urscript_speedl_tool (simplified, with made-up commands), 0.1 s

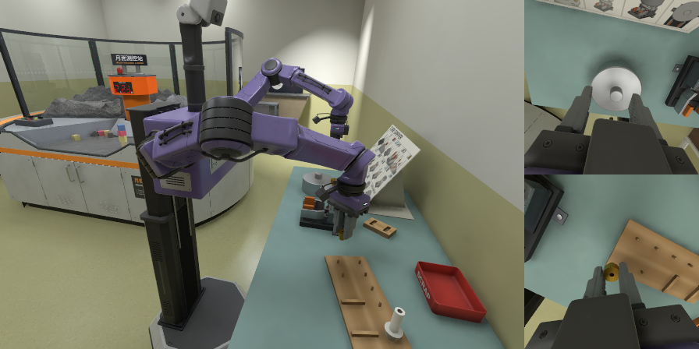R 230 412 574, 0 100 0, 58 0 -81, 23. L 310 326 1018, 0 100 0, -25 0 -97, 56. Base. Camera 507, 1 40 92, 100 -2 0

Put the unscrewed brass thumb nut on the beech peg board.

right: speedl(in_tool([-0.044, 0.065, 0.078, 0.00, -0.01, 1.98]), a=5)
right: rq_move(254)
left: speedl(in_tool([0.000, 0.000, 0.000, 0.00, 0.00, 0.00]), a=5)
left: rq_move(102)
set_base([0.000, 0.000, 0.00])
